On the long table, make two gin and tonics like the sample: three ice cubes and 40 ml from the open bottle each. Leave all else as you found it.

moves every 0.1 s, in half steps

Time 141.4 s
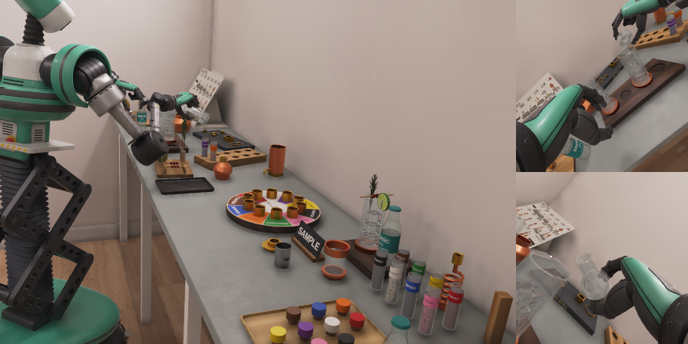C518 R438603760549567556532426560048t515513624i523576625m507576625r490543556l478542551e422612637 L369609791525597505405526481040t515481624i524425625m506425625r490460566l479461560e265583741

R499484498494500467500e512490499
R497478500494500467500e514488502
R497476500495500472500
R497482500497500478500
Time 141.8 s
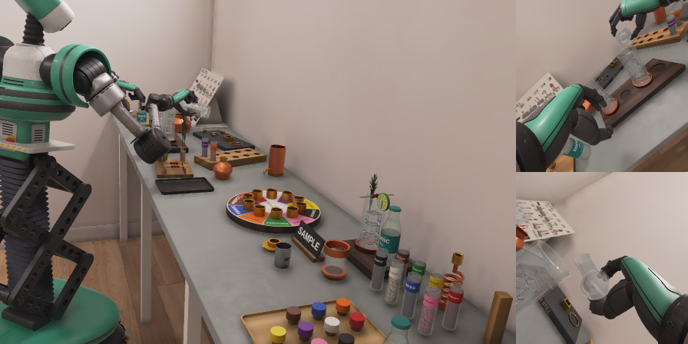C518 R438599760563556554515424563048t515513624i524576625m507576625r490543556l478542551e424610637 L369609791525597505405526481040t515481624i524425625m506425625r490460566l479461560e265583741

R497484500498500484500
R497488500499500488500
R497492500500500493500
R499496498499500496500
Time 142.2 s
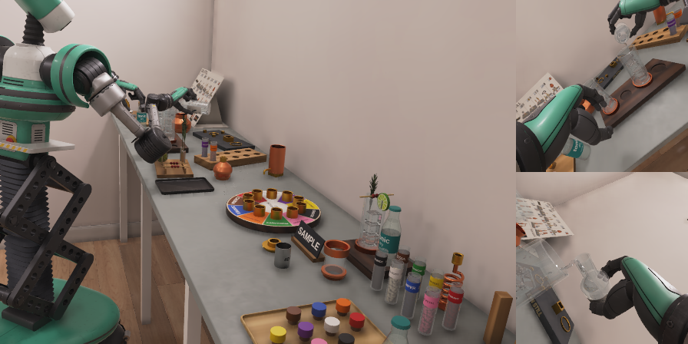C518 R438597760567552553509423563048t515513624i524576625m507576625r490543556l478542551e424610638 L369609791525597505405526481040t515481624i524425625m506425625r490460566l479461560e265583741

hold
hold
hold
R500496500499500498500
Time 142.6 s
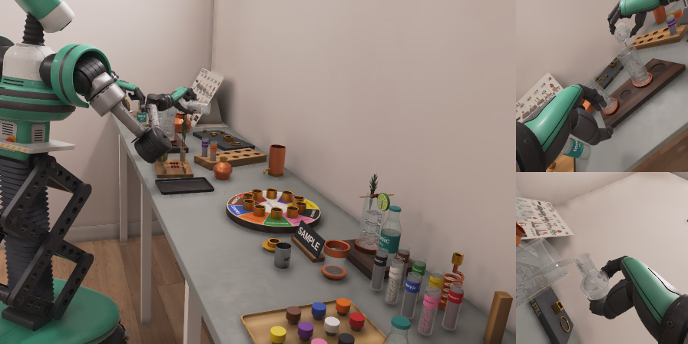C518 R438597760567552553509423563048t515513624i524576625m507576625r490543556l478542551e424610637 L369609791525597505405526481040t515481624i524425625m506425625r490460566l479461560e265583741

hold
hold
hold
R499498498500500497500
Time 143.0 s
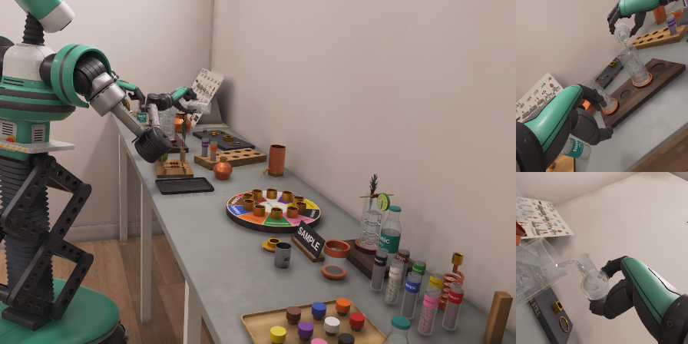C518 R438597760568551553508423564048t515513624i524576625m507576625r490543556l478542551e424610638 L369609791525597505405526481040t515481624i524425625m506425625r490460566l479461560e265583741

hold
R497496500
hold
R499498498
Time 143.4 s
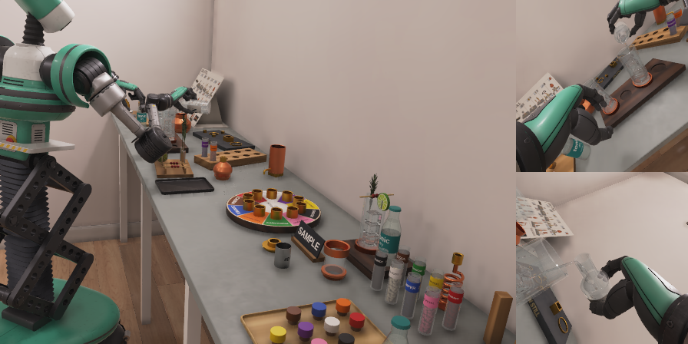C518 R438597760568551553508423564048t515513624i524576625m507576625r490543556l478542551e424610638 L369609791525597505405526481040t515481624i524425625m506425625r490460566l479461560e265583741

R500508497502500513500
R503518498505500528500
R503522498506500533500
R502520499507500534500
